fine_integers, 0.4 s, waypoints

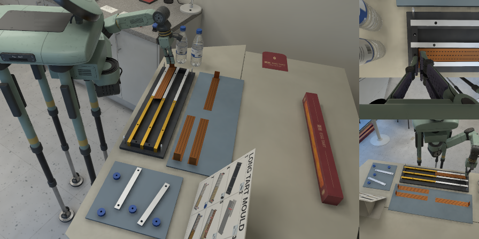R 524 239 91, 22 -6 -97, -26 -96 1, 2. Base. Camera 509 -1084 933, 5 72 -69, 100 -1 5
52402,23946,9056,30588,-4078,3491,204,0,0,0

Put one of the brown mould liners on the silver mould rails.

52580,23919,8717,30713,-4182,2369,13,-1,1,1
